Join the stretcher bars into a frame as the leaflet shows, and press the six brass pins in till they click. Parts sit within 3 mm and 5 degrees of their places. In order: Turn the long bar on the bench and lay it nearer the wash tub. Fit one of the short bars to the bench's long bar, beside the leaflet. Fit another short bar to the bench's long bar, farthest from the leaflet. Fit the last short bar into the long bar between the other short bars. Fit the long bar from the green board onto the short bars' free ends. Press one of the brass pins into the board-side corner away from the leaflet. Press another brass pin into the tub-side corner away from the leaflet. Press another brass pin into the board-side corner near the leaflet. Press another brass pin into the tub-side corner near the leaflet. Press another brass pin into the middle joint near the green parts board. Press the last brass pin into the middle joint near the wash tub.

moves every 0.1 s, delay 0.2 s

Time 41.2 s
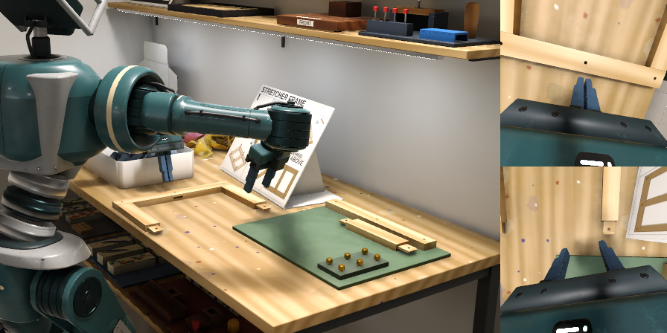C516 R511643681471591528570500571056e522582590 L445655730517595474416500446002e366615723

R551499476500505499500
R551500477500504499500
R550499476500504500500
R550499476500505500500
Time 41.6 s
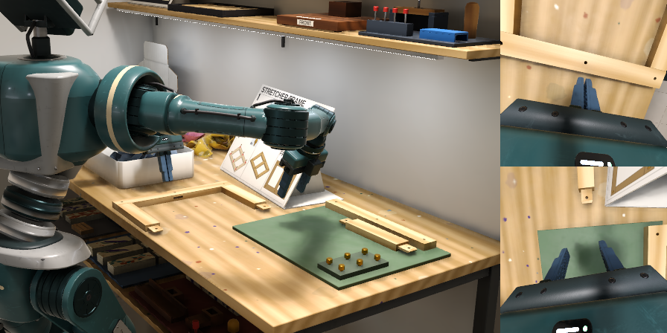C516 R533643671473591531575500566056e520580585 L445655730517595474416500446002e366615723

R550499476500505500500
R550500476499505500500
R551500477499505499500
R550501477500504499500
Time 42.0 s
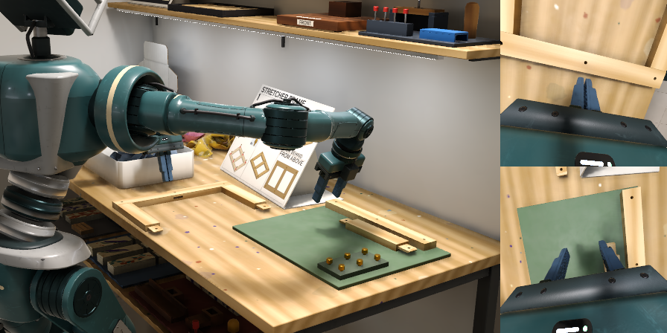C516 R551643662474591532579500562056e520580585 L445655730517595474416500446002e366615723

R545504479500504499500
R537509482500504500500e505507522
R523516489e504505519
R511520496
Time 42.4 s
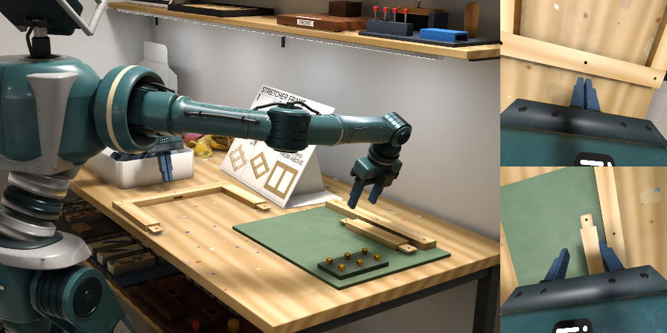C516 R573645652476591534583500556056e522584594 L445655730517595474416500446002e366615723

R503515499499500499500
hold
hold
R500500500
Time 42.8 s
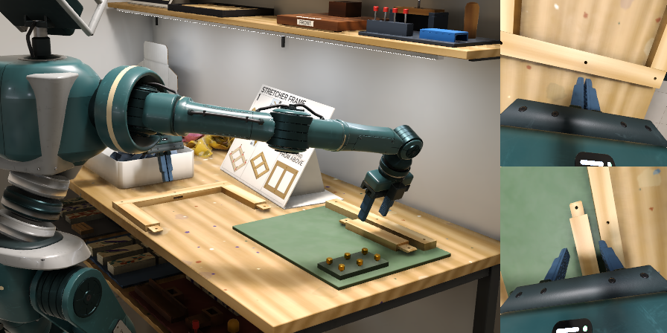C516 R575650651477591534583500556056e523585597 L445655730517595474416500446002e366615723

R500502501
R500512501
R500522501500499499500
R500526501
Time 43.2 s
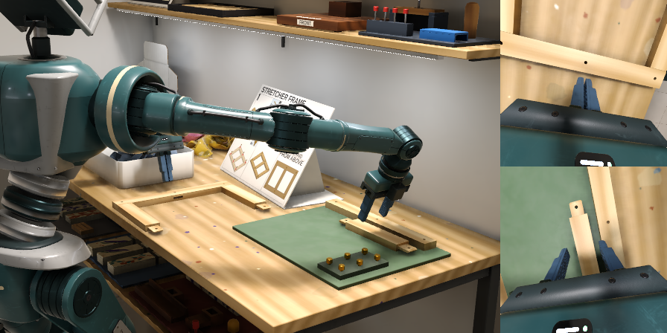C516 R575651652477591534583500556056e523585597 L445655730517595474416500446002e366615723

R500522501
R500513500
R500513499499500501467 L502501501
hold
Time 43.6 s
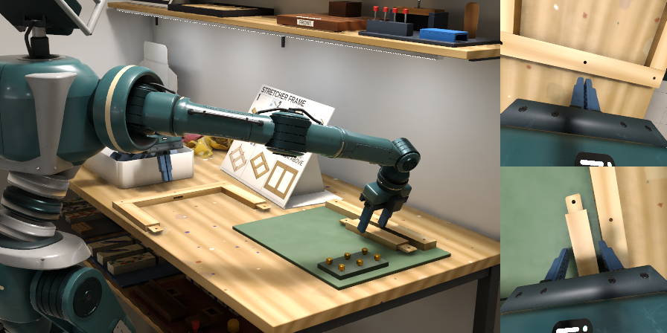C516 R575657652479591535583497556055e523588599 L445654730517595474416501446002e366615723

R499513499
hold
hold
hold
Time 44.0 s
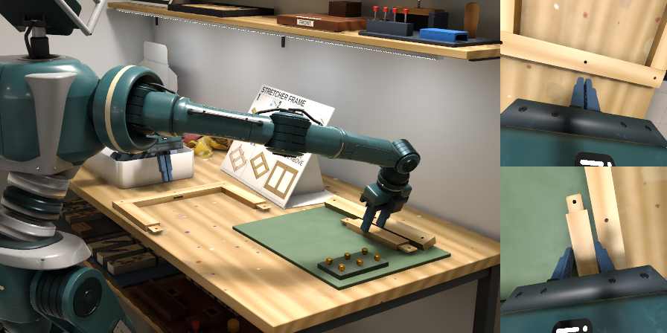C516 R576658652479591537583496556039e523588599 L445655730517595474416500446002e366615723

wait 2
R498510498497499502511
R498508498497499502517
R498505499
R499499501
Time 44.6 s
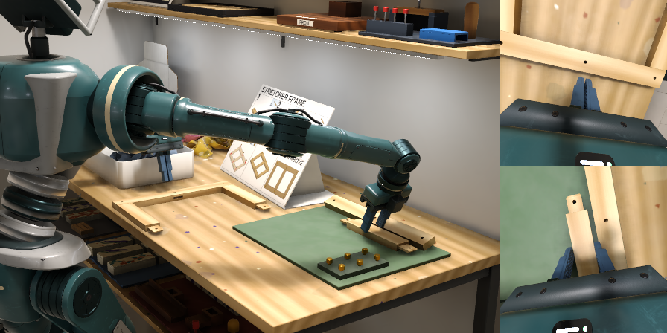C516 R575658652479591536582497557043e523589599 L445655730517595474416500446002e366615723

R499492500
R500491500
R501491500
R500491500
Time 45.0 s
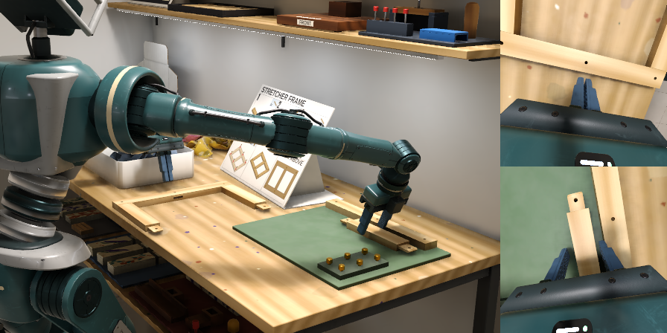C516 R575658652477591534582499557056e523588599 L446655730517595474416500446002e366615723

hold
R500498500
hold
hold
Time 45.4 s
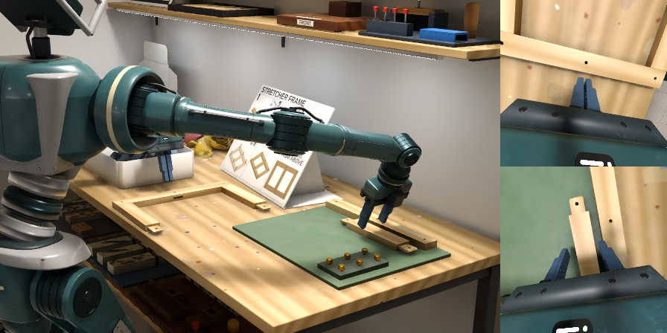C516 R575655652477591534582499557056e523587599 L446655731517595474416500446002e366615723

R500500500500500500493
hold
hold
hold
R500501500
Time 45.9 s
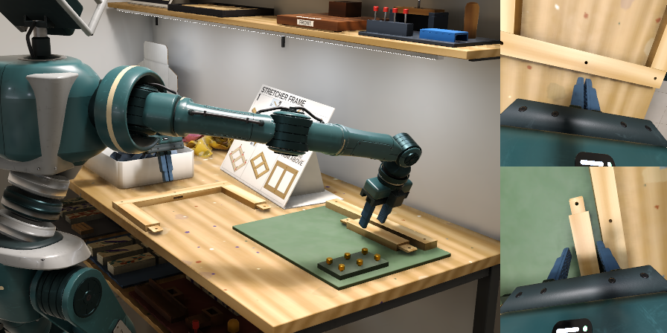C516 R575655652477591534582499557049e523587599 L446655730517595474416500446002e366615723

R500503500500501501500
R500505500
R500506500499501500500
R501506500499501500500
R500506500
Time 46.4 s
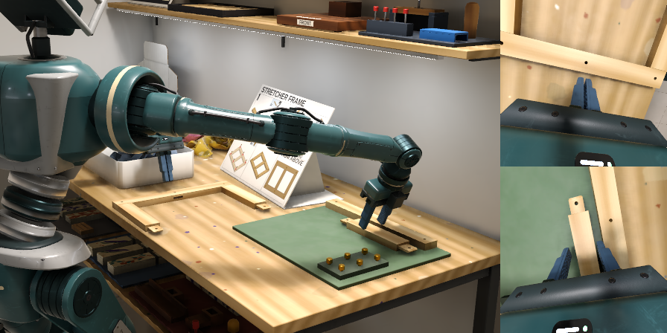C516 R575656652477591534583500556049e523588599 L446655730517595474416500446002e366615723

R500506500
R500506500
R500506500
R500506500
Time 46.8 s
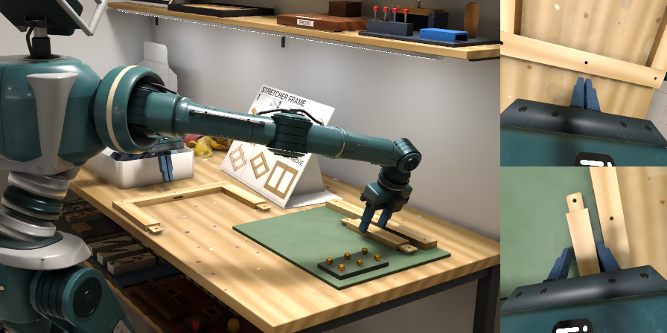C516 R575658652477591533583501556049e523589601 L446655730517595474416500446002e366615723

R500505500
R500503500
hold
hold
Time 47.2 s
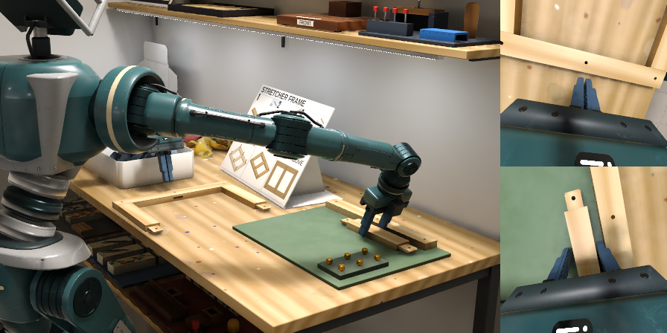C516 R575660652477591534583501556049e523590601 L446655730517595474416500446002e366615723

R500500500500500500473
hold
hold
hold
